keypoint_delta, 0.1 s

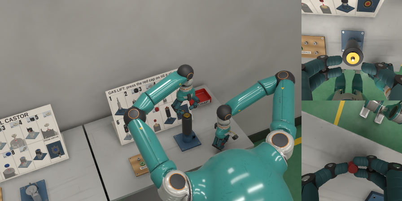R 244 1382 1119, 1 100 0, -68 0 -73, 6, tips 0 -13 130, 12 10 130, -12 10 131. L 71 1183 1179, 0 100 -1, 93 0 37, 32, tips 0 25 129, 12 -24 130, -12 -24 130. Base. Camera 1404, -6 68 73, 100 8 0

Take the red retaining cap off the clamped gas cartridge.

R500507500496500495504500505t500505498i500495497m500495498 L502510499496500498504500501t500500500i500500500m500500500
